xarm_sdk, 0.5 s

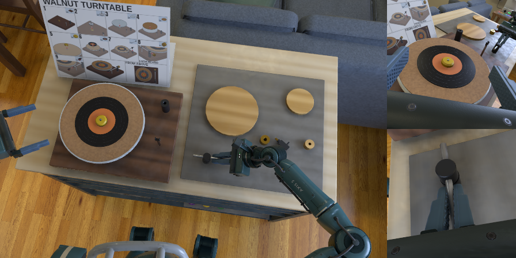R 460 -124 45, 0 77 -64, 100 0 0, 8. L 440 398 236, 55 -80 -24, -82 -57 0, 108. Base. Camera 195 -79 1137, 31 4 -95, 14 -99 0
right.set_servo_cartesian([459.9, -123.7, 44.9, -179.9, -49.9, 89.9])
right.set_gripper_position(63)
left.set_servo_cartesian([440.1, 398.3, 236.2, 179.9, -76.2, -55.1])
left.set_gripper_position(836)
base.move(0.0, 0.0, 0.0)

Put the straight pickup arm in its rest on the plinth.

right.set_servo_cartesian([461.2, -123.5, 70.4, -179.9, -49.9, 88.8])
right.set_gripper_position(0)
left.set_servo_cartesian([440.1, 398.4, 236.5, 179.9, -76.2, -55.1])
